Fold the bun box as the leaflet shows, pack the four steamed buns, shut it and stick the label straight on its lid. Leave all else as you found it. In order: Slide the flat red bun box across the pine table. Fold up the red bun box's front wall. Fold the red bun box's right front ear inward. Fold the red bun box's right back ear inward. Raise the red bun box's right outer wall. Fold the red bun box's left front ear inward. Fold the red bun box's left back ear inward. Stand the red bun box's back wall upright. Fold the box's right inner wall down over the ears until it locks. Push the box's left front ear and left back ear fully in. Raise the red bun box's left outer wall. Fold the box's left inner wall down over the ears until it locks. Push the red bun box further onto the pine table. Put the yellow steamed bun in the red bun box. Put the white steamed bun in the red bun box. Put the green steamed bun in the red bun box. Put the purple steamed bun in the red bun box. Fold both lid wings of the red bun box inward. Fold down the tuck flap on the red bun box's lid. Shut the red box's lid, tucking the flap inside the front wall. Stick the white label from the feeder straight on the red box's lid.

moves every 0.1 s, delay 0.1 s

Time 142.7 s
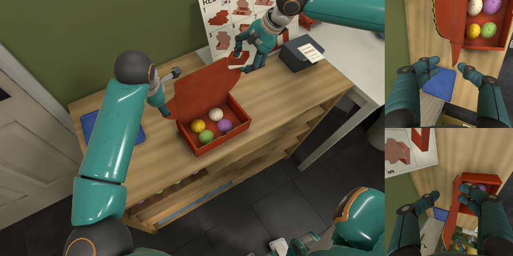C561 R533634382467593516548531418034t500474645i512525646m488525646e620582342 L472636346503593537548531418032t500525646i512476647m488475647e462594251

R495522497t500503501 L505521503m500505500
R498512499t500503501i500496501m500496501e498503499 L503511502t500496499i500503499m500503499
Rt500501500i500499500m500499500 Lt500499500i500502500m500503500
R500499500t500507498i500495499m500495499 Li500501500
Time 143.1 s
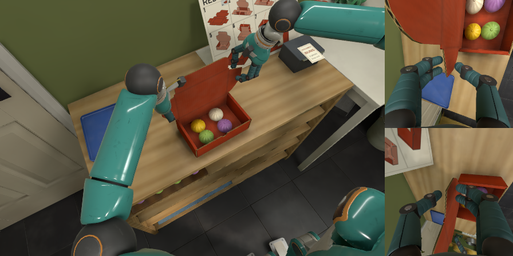C561 R531642381467593516548531418025t500478646i512521647m488520647e618587342 L474643347503593537548531418021t500519645i512481646m488480646e462598251

Rt500502499i500498499m500498499 Lt500496500i500504500m500503500
Rt500505499i500496499m500496499 Lt500495500i500505500m500505500
Rt500502501i500497501m500496501 L500500500t500495500i500505500m500505500
Rt500502501i500497501m500497501 Lt500495500i500505500m500505500
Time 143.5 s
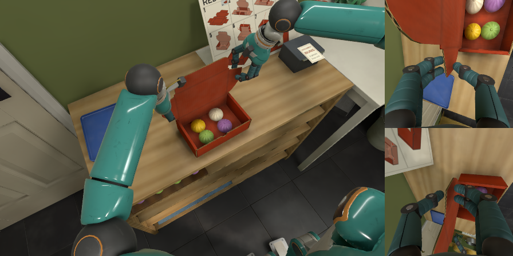C561 R531642381467593516548531418017t500483644i512517646m488517646e618586342 L474643347503593537548531418014t500516645i512485647m488484646e462598251

Rt500503501i500497501m500496501 Lt500495500i500505500m500505500
Rt500504500i500495500m500495500 Lt500495500i500505500m500505500
Rt500505500i500495500m500494500 Lt500495500i500505500m500505500
Rt500505500i500494500m500494500 Lt500495500i500506500m500505500
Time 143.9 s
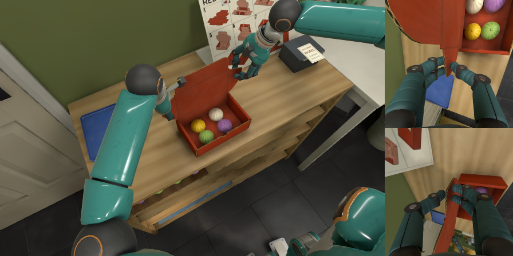C561 R531642381467593516548531418009t500487645i512513647m488512647e618586342 L474643347503593537548531418003t500510646i512490647m488490647e462598251

Rt500504500i500495500m500494500 Lt500500499i500500499m500505500
Rt500505500i500494499m500495499 Lt500497498i500504498m500502499
Rt500502499i500497499m500497499 Lt500492496i500507496m500505497
Rt500507497i500495498m500494497 Lt500487495i500510496m500507496
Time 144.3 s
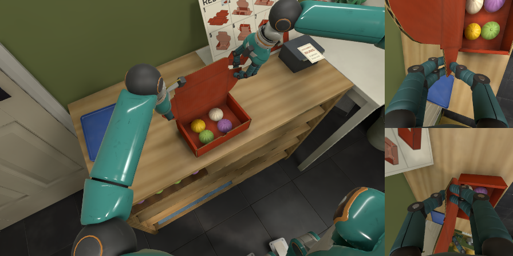C561 R531642381467593516548531418001t500490646i512509647m488508648e618586341 L474643347503593537548531418001t500509645i512490647m488492647e462598251

Rt500511494i500492496m500491495 Lt500488495i500510496
Rt500512494 Lm500508497
Rt500512494i500491496m500490496 Lm500508496
Li500510496
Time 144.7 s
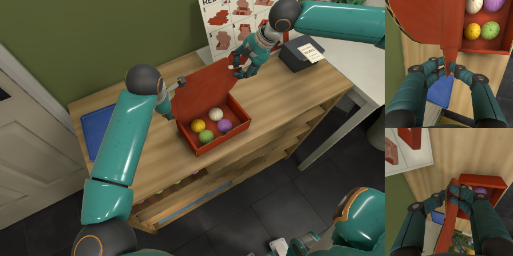C561 R531642381467593516548531418000t500491645i512508646m488507647e618586342 L474643347503593537548531418000t500507645i512491647m488492646e462598251

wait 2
R501500497499507502500 L502500497501493498500
R503500493497514504500 L504500494502485495500
R504500491496517505500 L506500492503482494500
R503500491496518505500 L506500493503483495500
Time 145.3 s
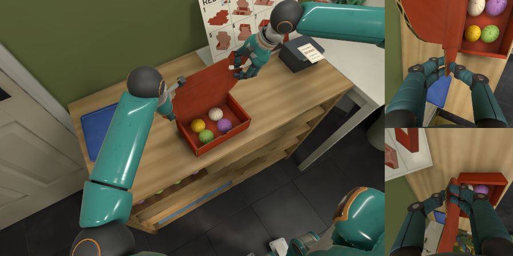C561 R532642380466593517539530413000t500491645i512507646m488507647e621586342 L475643346502592538558530424000t500507645i512492647m488492646e461598249

R502501491497518505500 L507501494502483495500
R501501491497517504500i500494498m500489495 L507501494502483494500
R500501491496517504500e504496501 L508501495502483494500i500508497m500511496
R499500490496518505500 L508501495502482495500
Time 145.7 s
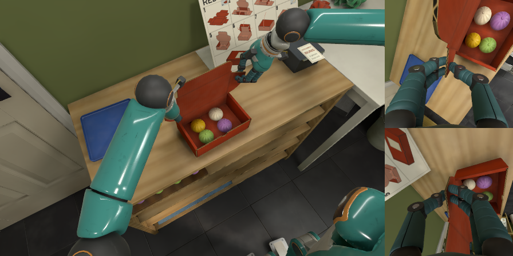C561 R534642377465591522512527405000t500491645i512506646m488508647e625586343 L477644343498591541577527443000t500507645i512492646m488491646e460599246

R498500490497518505500 L509501496502482495500
R498500490497517504500 L509500497502483494500
R497500490496517504500 L510501498502483494500
R496500490496517504500 L510501498502483495500
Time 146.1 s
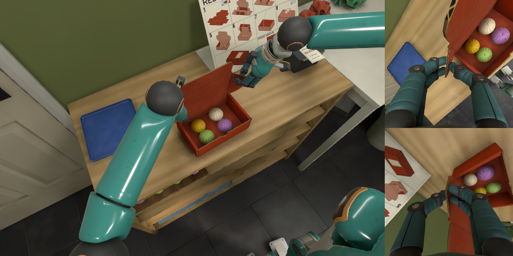C561 R534642373466590526485523404000t500491645i512506646m488507647e626585344 L480644341494590543591522466000t500507645i512492647m488491647e459601245

R494500491497517504500 L511501500501483495500
R492500491497518504500 L511501501501483495500
R491501491497518504500 L512501502502483495500i500510496m500510496
R490501491497517504500e488498497 L513502503502483495500
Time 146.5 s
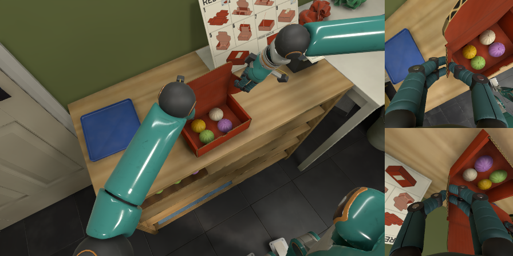C561 R533643370469590530459516410000t500491645i512507646m488505646e624585343 L483644340489590542598516492000t500507645i512490647m488492646e461602247

R490502490497517504500m500493497e488498497 L513502504501483495500i500512494m500508496
R490503490497517504500 L514503503501483495500
R493504490497514504500i500492497m500496498 L513504501502485495500
R496505489499511503500 L512506498503489497500t500491496i500513496m500506498
